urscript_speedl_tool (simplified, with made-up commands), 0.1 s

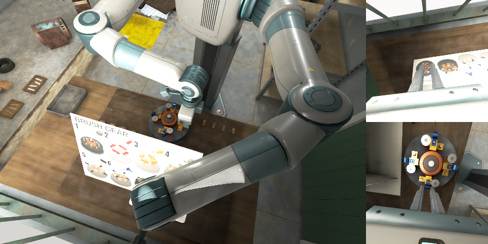R 40 638 303, 0 100 -1, 30 1 96, 20. L -39 581 2, 0 100 0, -96 0 29, 20. Base. Camera 746, 3 90 43, 100 -3 0

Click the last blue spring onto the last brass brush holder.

right: speedl(in_tool([0.013, 0.001, -0.104, 0.00, 0.00, 0.00]), a=5)
right: rq_move(216)
left: speedl(in_tool([0.000, 0.000, 0.000, 0.00, 0.00, 0.00]), a=5)
left: rq_move(215)
set_base([0.000, 0.000, 0.00])
